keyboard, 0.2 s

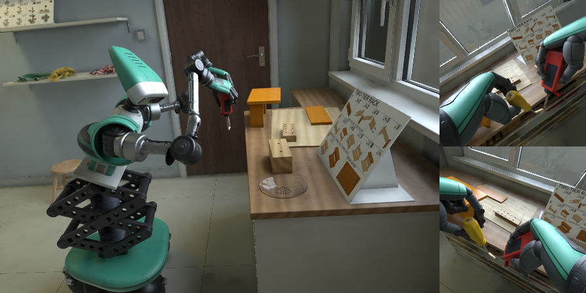R -9 322 1383, 2 90 43, 100 -5 6, 26, tips -4 25 121, 22 58 123, 5 74 125, -13 77 121, -28 70 109. L -9 311 1489, 11 96 -28, -96 17 22, 16, tips 15 -30 124, 25 -64 126, 6 -59 124, -10 -43 56, -22 -42 50. Base. Camera 1291, -3 36 93, 100 9 0

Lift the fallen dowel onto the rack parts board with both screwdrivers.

R> x15 L> x15
